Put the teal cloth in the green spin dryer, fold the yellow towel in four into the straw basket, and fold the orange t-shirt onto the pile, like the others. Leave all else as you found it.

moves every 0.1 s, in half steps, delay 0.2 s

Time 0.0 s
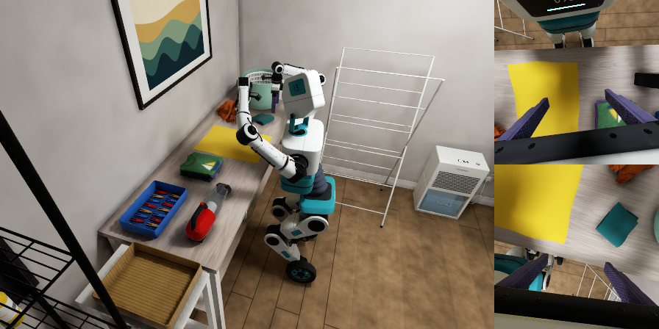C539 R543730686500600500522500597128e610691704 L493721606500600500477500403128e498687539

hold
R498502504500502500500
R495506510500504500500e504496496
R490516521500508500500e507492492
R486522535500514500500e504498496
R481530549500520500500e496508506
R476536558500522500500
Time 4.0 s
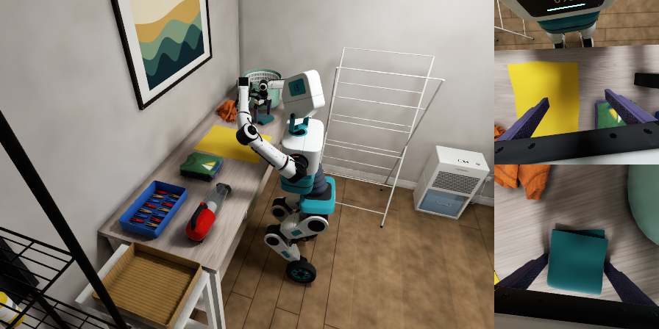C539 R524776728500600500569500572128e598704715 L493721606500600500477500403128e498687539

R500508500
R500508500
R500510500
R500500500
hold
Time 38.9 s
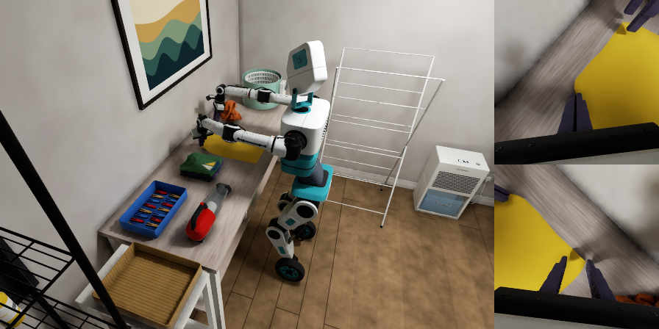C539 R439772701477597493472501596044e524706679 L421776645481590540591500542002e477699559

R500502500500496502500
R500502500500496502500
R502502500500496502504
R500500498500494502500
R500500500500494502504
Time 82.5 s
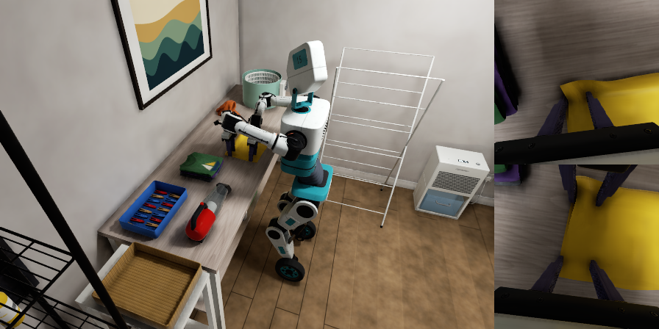C539 R505777612493600503534499594055e527714683 L473777623506600499533499594043e479682556

R503508508500498498490 L502508506500500500495
R503508510502500500490 L503508508
R503508510502500500490 L504506506500500498493
R503510508502500498490 L502506506
R503510508502500498490 L502508506500502500494
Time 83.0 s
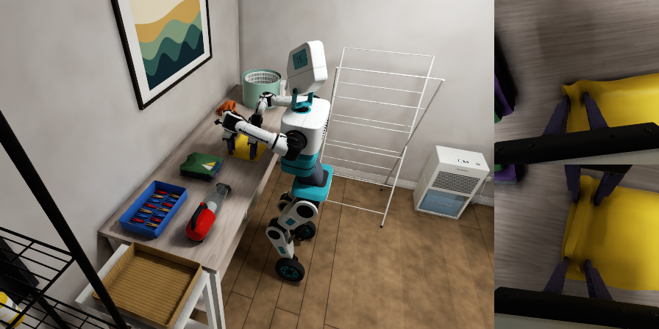C539 R506777614493600503533500594032e528714685 L473777625507600499533499594026e479682557

R503508510 L504508506
R503508510500500500492 L504508506500500500493
R503510510 L503508508
R503510508502500498495 L502510506500500498494
R503508508502500498500 L502508506
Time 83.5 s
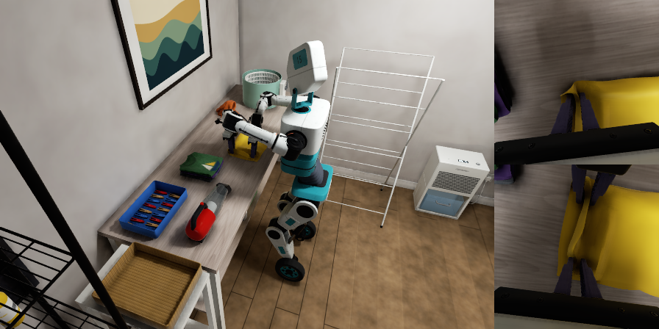C539 R506777615493600502534500594015e529714686 L474777626506600499533499594015e480682558

R503508508500500498496 L502510506500500498497
R503510510 L503510508
R503510508 L504510506
R503508510 L504510506
R503510510 L504508506
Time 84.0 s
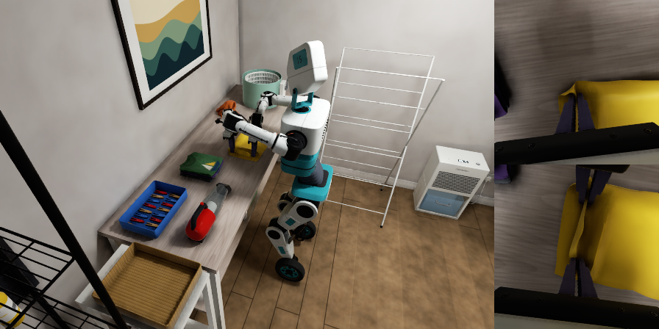C539 R507777616494600502534500594006e530715688 L474777628507600499533498594006e480683559

R503510508502500500500
L502510502
hold
hold
R498500502500500500500 L498502502500500500500
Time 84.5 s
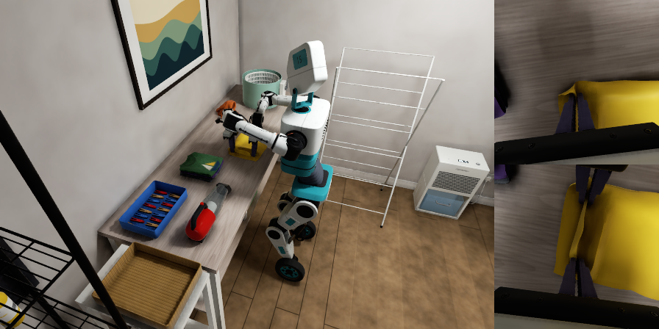C539 R507777617493600502534500594005e530715688 L474777629507600499533498594006e480683560

hold
R500502500500500500495 L500502500
L502502500500500500495
hold
hold
R500500500 L500500500
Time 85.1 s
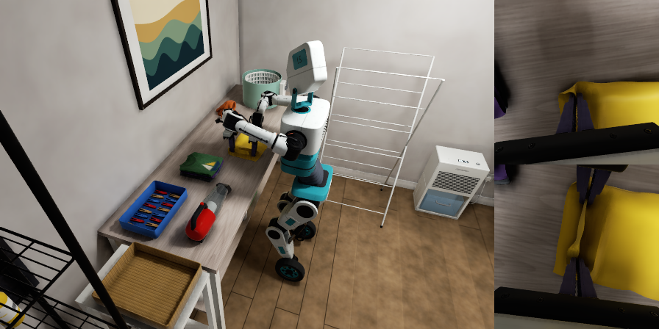C539 R507777617493600502534500594005e530714688 L474777629506600499533498594004e480683560

hold
hold
hold
R500500500500500500512 L500502500500500500514
R502504502 L502506500500500500512
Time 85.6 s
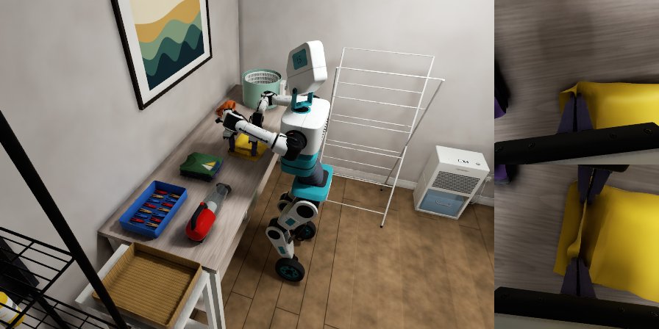C539 R507777617493600502533500594002e530714688 L474777629506600499533498594003e480683560

R502508504502500498500 L502510500
R502508504 L504508500
R502508504502500498508 L502508498498502498508
R500508500 L500508496
R498508494500500500509 L499508492498500498516
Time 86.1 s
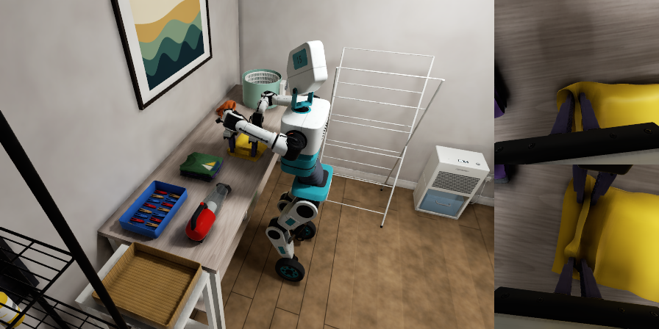C539 R507777618494600503533499594022e530714688 L474777629506600499534498594015e480683560

R497508492 L499508488
R497508490500500500509 L497508488500500500513
R497508490 L495510488
R497508490500500498509 L495510488498500500509
R497508490 L495510488498500498500
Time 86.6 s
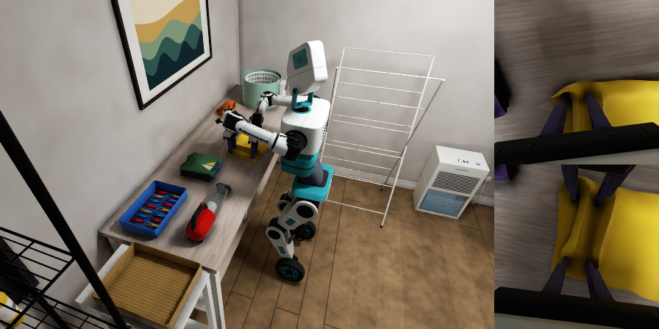C539 R507777616493600503534499594039e529715687 L474777627506600500534498594039e480683558

R495508490500500500509 L495508488500500498509
R495508490 L495508486
R497508490 L495510486
R497508490 L495510488
R497508490 L495510488
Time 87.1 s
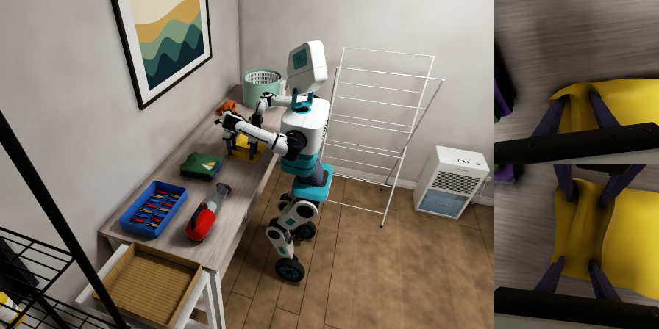C539 R506777613494600503533499594055e528715684 L473777625507600499534499594056e479682556

R497508492 L497510490
hold
hold
R500498498 L498500496
R500488498 L498488496
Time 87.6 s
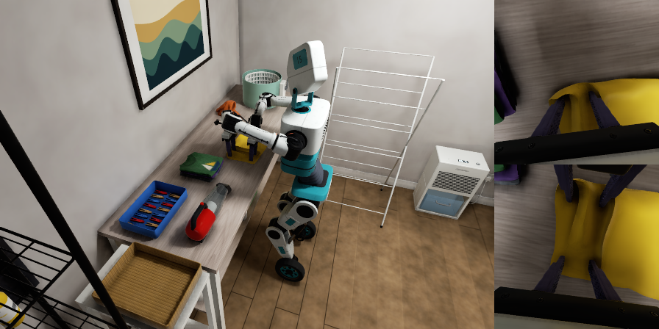C539 R505777612494600503533499594055e527715683 L473777624506600499534499594056e479682555

R498478500 L498476498
R500470500502500500500 L500470500
R500472500 L502472500
R500478500 L500476500
R500488500 L500486500
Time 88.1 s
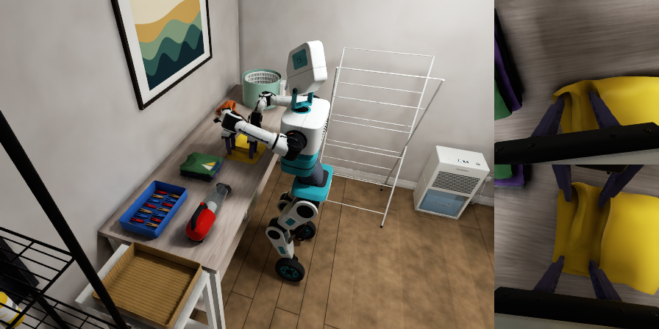C539 R505771612494600504533498594056e526712682 L473772623507600499534498594056e479679554

hold
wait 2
R500500500
R500500500500500500505 L500502500500500500505
R498502498500500498500 L500504496
R496506496 L503506492
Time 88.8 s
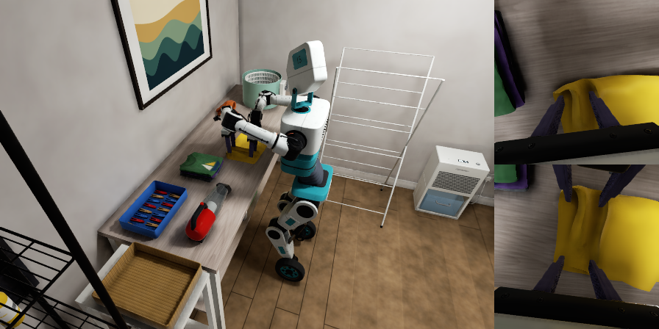C539 R505769612494600504533498594056e526711682 L473770623507600499534498594056e479678553

R494508494 L503508490
R494510494500500498503 L503508488502500500507
R494510494 L503508488
R497510492 L503508488
R498512496500502500500 L505512492500500502500
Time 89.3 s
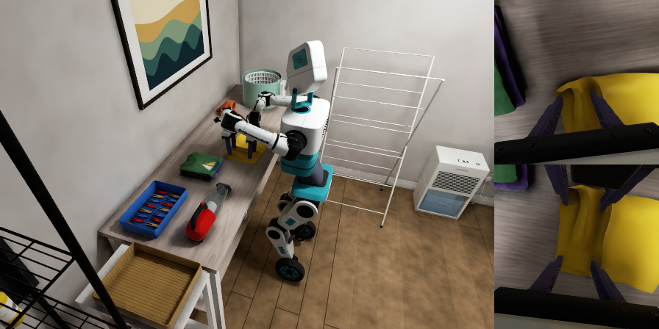C539 R504771611496600504534497594064e525712680 L473772620507600500534497594063e479678550

R498514498 L502514496
R498516500500500500500 L500516500
R500516500 L500516500
R500514500 L500514500
R500512500 L500512500
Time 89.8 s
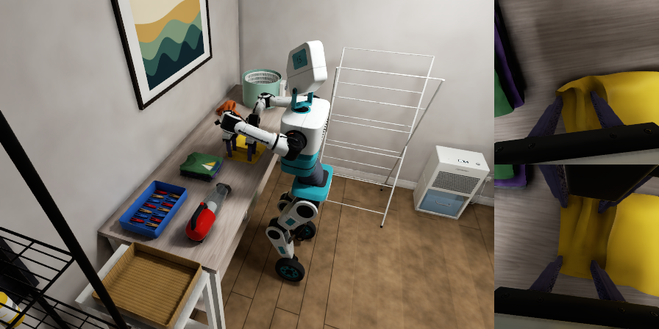C539 R504775610496600504534497594064e525714680 L474775619506600500534498594063e478679550

hold
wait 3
R500502500 L500502500
R500508500 L500506500
R500512500 L500510500
R500514500 L500512500
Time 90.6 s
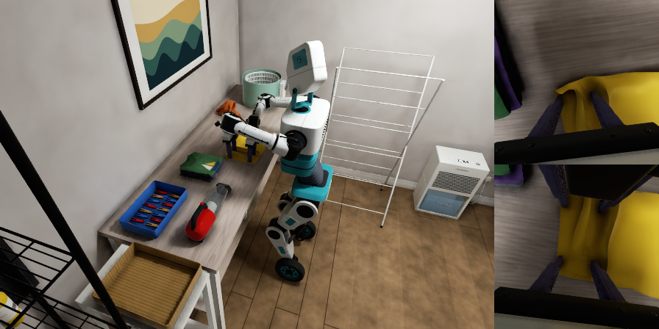C539 R504777610496600504534497594064e525715680 L474777619506600500534498594063e478680551

L500514500
hold
hold
L500514500
R500512500502500498493 L500514500502500496493
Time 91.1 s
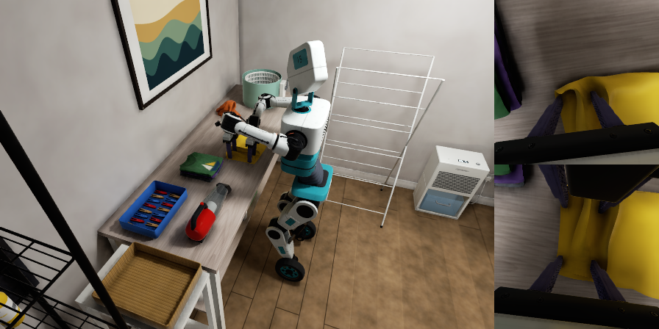C539 R504777610495600503534498594064e525715680 L474777619505600499534499594064e478680551

hold
R500512500502500498492 L500514500502500498492
hold
hold
hold
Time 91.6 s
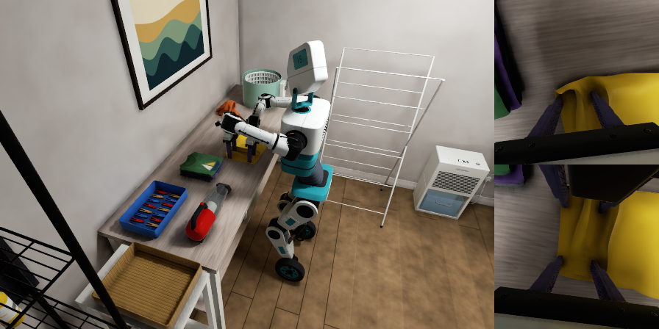C539 R504777610496600504534498594056e525715680 L474777619505600499533499594063e478680551

L500512500
hold
R500514504502500500494 L502514500502500496494
R502514504
R502512506502500498493 L502514502502500498493
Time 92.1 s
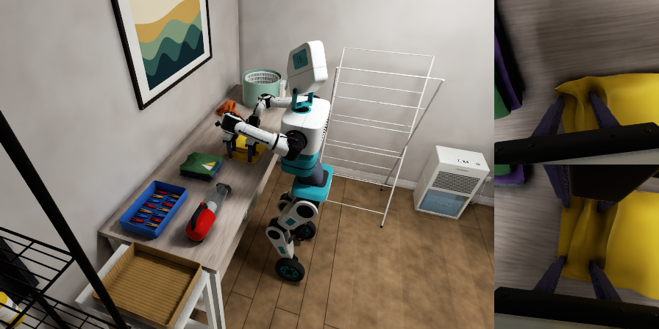C539 R504777610496600503534498594051e525715680 L474777619505600500533499594051e478680551

hold
R502514506502500498492 L502514502502500496493
hold
R502514506500500500493 L502514504502502498492
R503514508 L504514504
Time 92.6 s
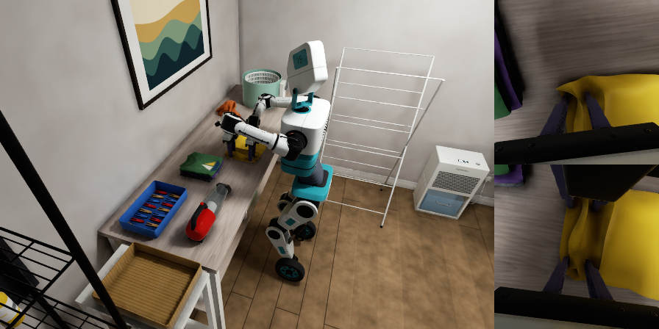C539 R504777610496600504534498594037e525715680 L474777619505600500533498594038e478680551

R504514506502500498493 L504514504502500498493
R504514506502500498500
R502514504500500498492 L502514502500500496492
hold
R504514504500500500491 L502514504502502498493
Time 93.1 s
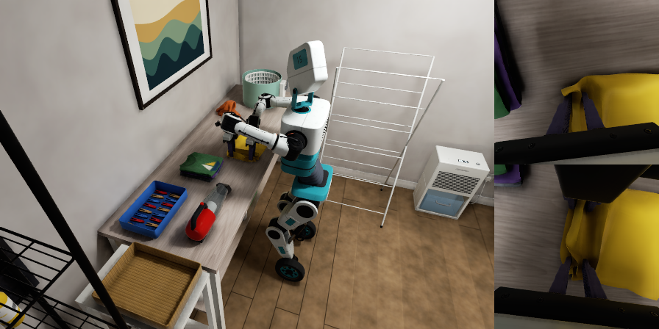C539 R504777611496600504534498594020e526715681 L474777619505600500533498594019e478680551

R504514506
R504516504500500498494 L500514500500500498494
hold
R504514504 L498516500
R504514506
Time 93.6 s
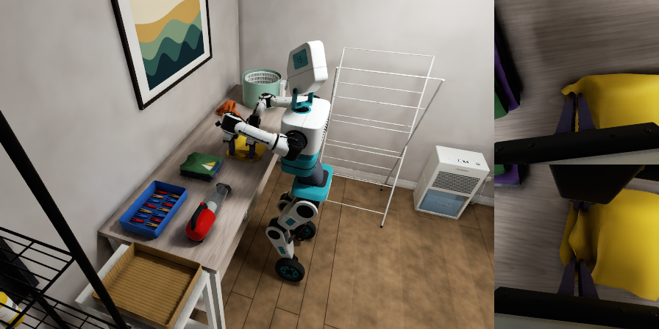C539 R504777612496600504534498594008e526715681 L474777620506600500533498594006e478681551

L498516502
R506516506
R505516508
hold
hold
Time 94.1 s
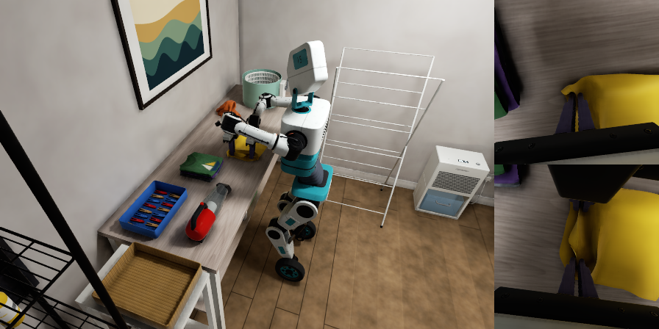C539 R504777612495600503534498594007e527715682 L474777620506600500533498594006e478681551

R506516504502500498500
hold
hold
R506514506 L498514500
R506512506 L498512500
R504510504 L498510500
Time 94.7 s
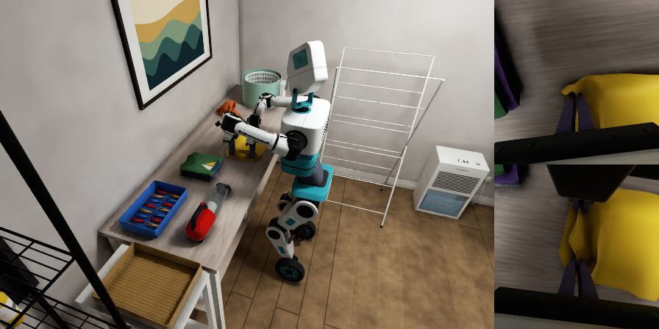C539 R504777612495600504534498594007e527715682 L474777620506600500533498594006e478681551

R504510504
L498508500
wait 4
R498500500500500500500 L500500500
hold
R500502500 L498502502500500500495
hold
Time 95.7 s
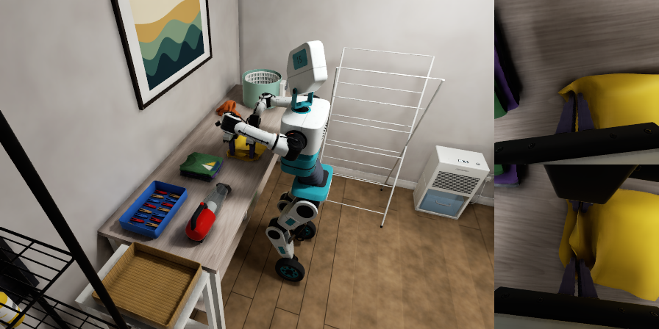C539 R504777612495600504534498594005e527715682 L475777620506600500533498594004e478681551

hold
hold
R500500500 L500500500
hold
hold
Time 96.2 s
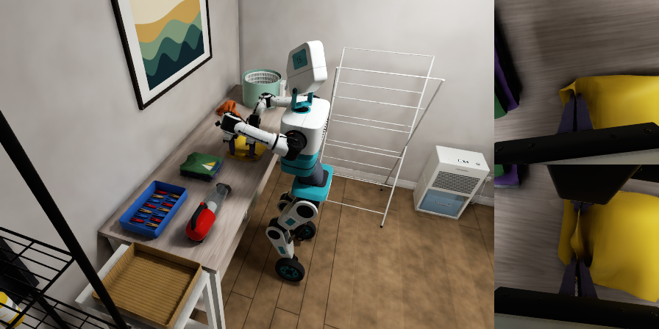C539 R504777612495600504534498594005e527715682 L475777620506600500533498594003e478681551

hold
L500502500500500500515
L500502500500500500504
hold
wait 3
L498500500500500500495
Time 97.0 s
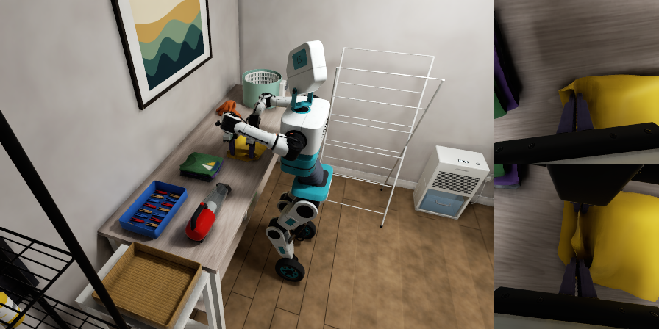C539 R504776612495600504534498594005e527715682 L475777620506600500533498594004e478681551

hold
hold
hold
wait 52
R504500502 L500498500
R508496505500500498500 L498494502
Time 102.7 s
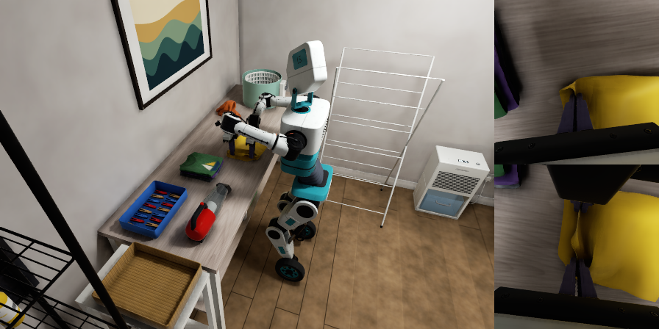C539 R504776612495600504534498594005e527715682 L475777620507600500533497594003e478681551

R508482507 L500480504
R505466508 L502466506
R503458508500502500495 L501456508498500502500
R503454508 L503454508
R501454508498500498500e501460508 L503454508
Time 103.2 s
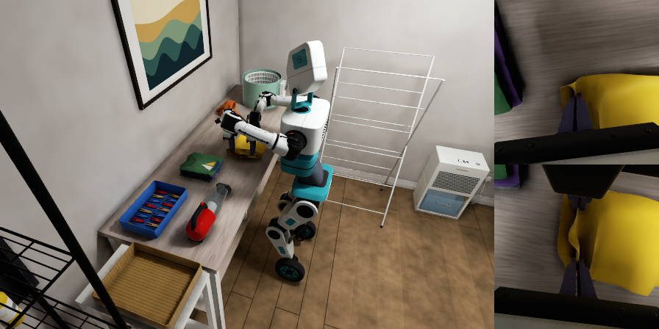C539 R505770614496600504534498594004e527712684 L475770622506600500533498594003e479678551

R501456508e503446512 L501454508
R501456508 L501454508
R503454508500500500500 L503454508498500502500
R503454508e507460511 L503454508
R503456508e509450511 L503456508
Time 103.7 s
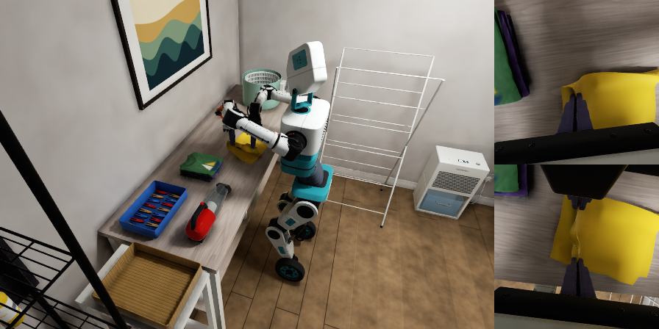C539 R506758616496600503534499594003e528701686 L475758624505600499533499594003e482672552

R502456506e509454509 L503458508
R502460506498500500500e508472505 L502460506
R502470506 L502470504498502500500
R502480504 L502480504
hold
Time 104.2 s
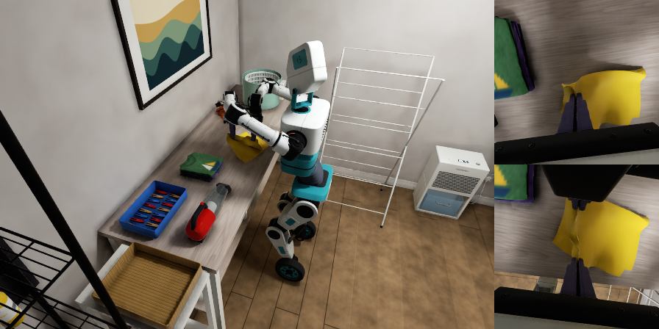C539 R507747618496600502534500594003e530692688 L476747626505600498534500594003e484668553

R500498500 L500498500
hold
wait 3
R500506498 L498506498
R498514498 L498514496
R498526498 L499526492
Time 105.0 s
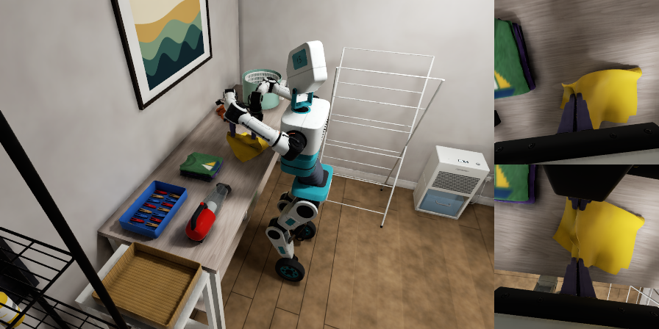C539 R507746618496600502534499594003e530692688 L476746626505600498534500594003e484668554

R498536496 L497534490
R498540496 L495538488
R496540496 L495540488
R498540496 L497540488
R498540496500498502500 L497540488
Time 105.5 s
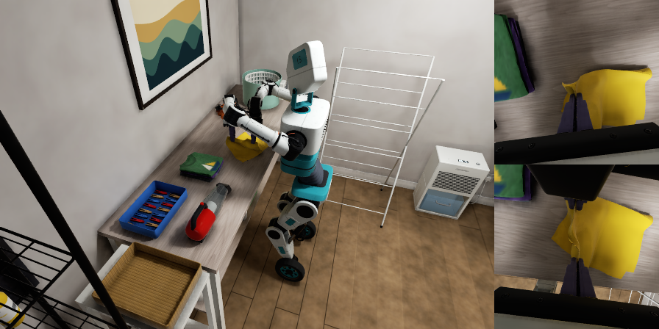C539 R506755617496600502534499594003e529697688 L475755623505600498534500594003e482671552

R498542496 L497540490
R498542496 L497540492502498500500
R498542498 L496542494
R498540498 L498542496
R500540498 L498540498
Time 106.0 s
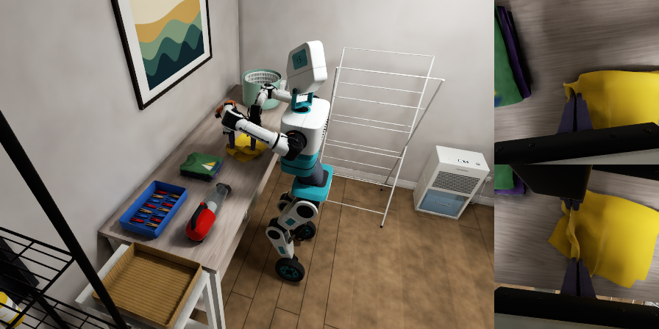C539 R505768616495600502533500594003e529703687 L474768620505600499533499594003e480676550

R498538500 L498538500e499510512
R500530500 L498530500e499508510
R502520500 L498520500500500502500
R502512498
L498504500
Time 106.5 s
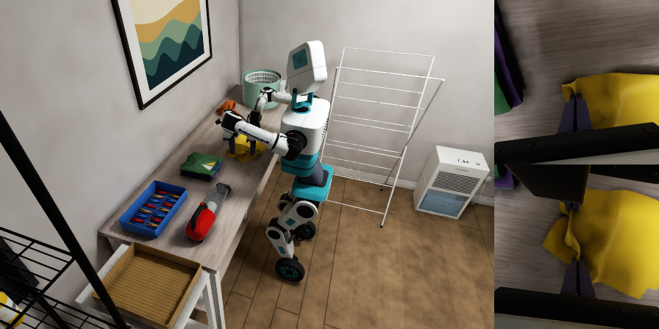C539 R505775616494600502533500594003e529707687 L475775620505600499533500594003e479679552

hold
hold
R500502502 L492496499
R496496502498500496500 L486492501
R490492503 L482488505500502502500
R484488505 L477486506
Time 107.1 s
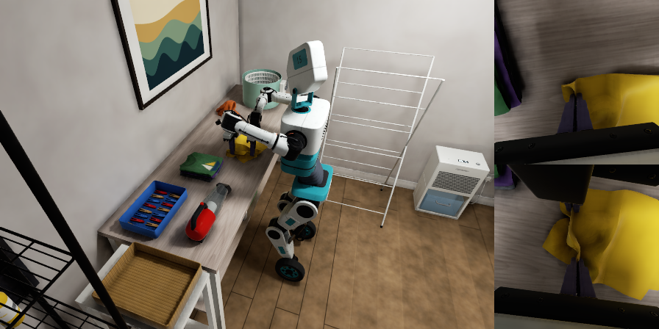C539 R505775616494600502533500594003e529707687 L474775620505600499533500594003e479679552

R477492506498502498500 L476490506
R474496506 L474496506
R472500506500500500500 L474500506
R472502506 L474502506
R472502506 L474502506
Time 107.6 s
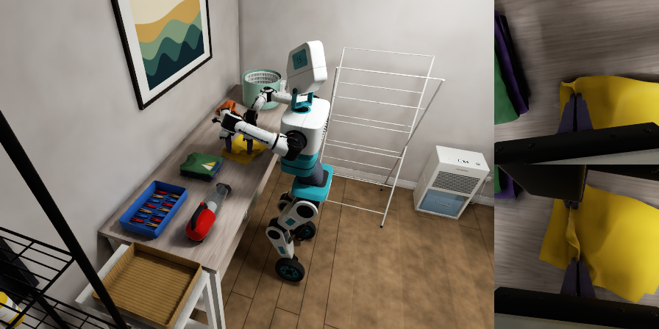C539 R498773618497600501534500594003e528707687 L467773622504600498534500594003e479681554

R474504506 L474502506
R478508504 L476508506
R484514505 L482514505
R490516503e500502500 L490514501
R496516502 L494512502
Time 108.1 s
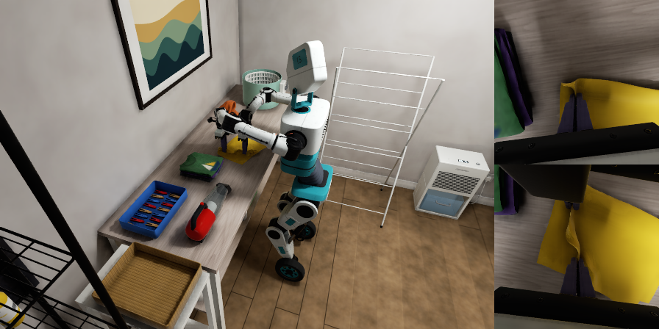C539 R492775619496600501534500594003e528708686 L461775624505600498534500594003e479685556

hold
L498504500
R502508500 L498502500
hold
R500500500500500500500
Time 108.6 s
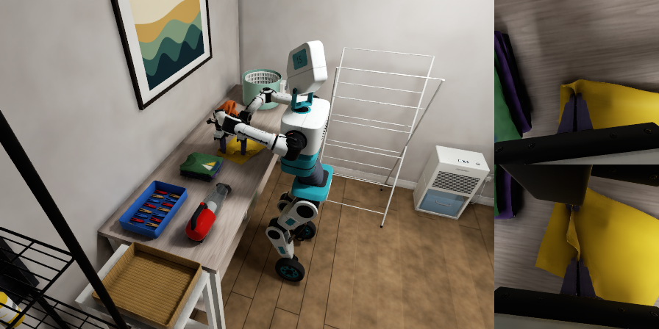C539 R491776619496600501534500594003e528707686 L460776624504600498534500594003e478686557

hold
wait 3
R500500500500500500500
hold
hold
hold
